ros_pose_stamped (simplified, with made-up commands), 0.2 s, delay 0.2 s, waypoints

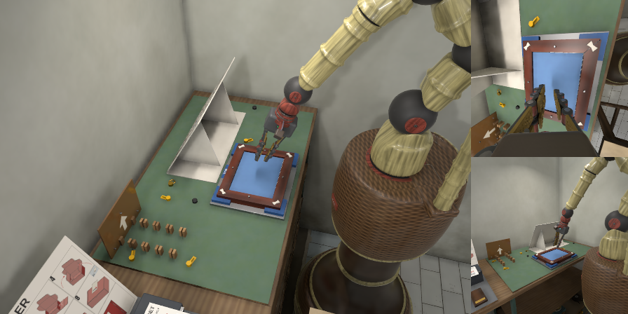R 440 -100 130, 34 -6 -94, -91 25 -34, 19. Base. Camera 576 845 1035, -3 -72 -69, -100 7 -3
pose: {position: {x: 0.4398, y: -0.1000, z: 0.1303}, orientation: {x: -0.599, y: 0.782, z: -0.127, w: 0.119}}
gripper: {position: 0.0190}
base: {forward: 0.0000, left: 0.0000, turn_left: 0.000}

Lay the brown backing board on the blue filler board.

pose: {position: {x: 0.5431, y: -0.0573, z: 0.1603}, orientation: {x: -0.626, y: 0.766, z: -0.075, w: 0.124}}
